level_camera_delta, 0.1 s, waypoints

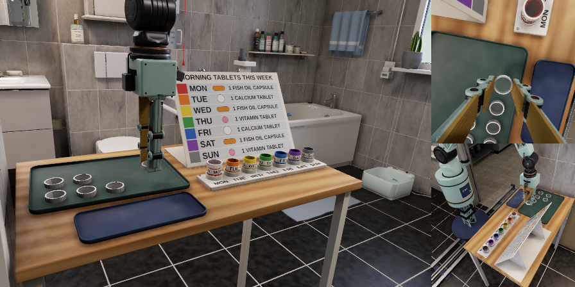R -145 280 736, -1 100 1, 51 1 -86, 41. Camera 356, 2 30 95, 100 -6 0

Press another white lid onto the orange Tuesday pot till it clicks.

R550480520499500500490
